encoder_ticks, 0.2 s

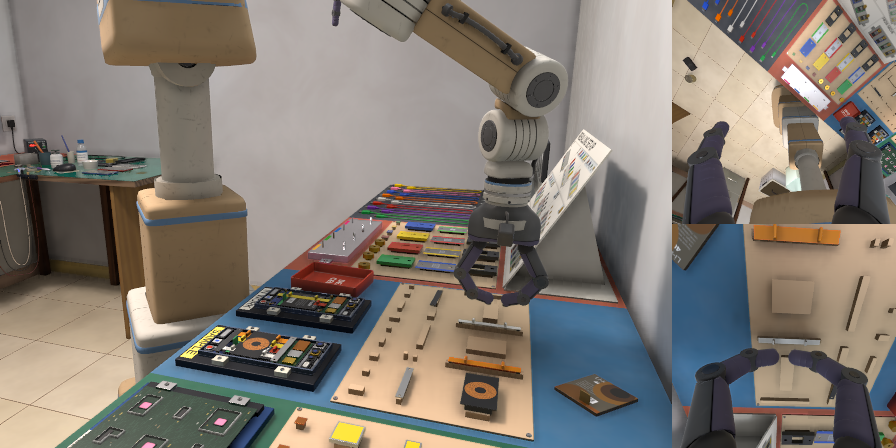R joints 36 52 -56 54 -62 -16 -59, 327 -512 844, 0 1 -100, -73 68 1, 9, tips 0 -13 130, 0 13 131. L joints 134 1 -116 82 -73 46 -103, 397 99 1287, 0 0 -100, 0 -100 0, 126, tips 0 75 146, 0 -74 147. Torso joints 685. Base. Camera -168 -1044 1145, 41 88 -26, 91 -42 0
2459,2638,1410,2660,1346,1863,1378,9,0,-13,130,0,13,131,3567,2064,731,2976,1213,2575,876,126,0,75,146,0,-74,147,685,0,0,2048

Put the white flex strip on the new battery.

2490,2615,1396,2589,1349,1874,1338,9,0,-13,130,0,13,131,3568,2064,731,2977,1213,2575,876,126,0,75,146,0,-74,147,685,0,0,2048
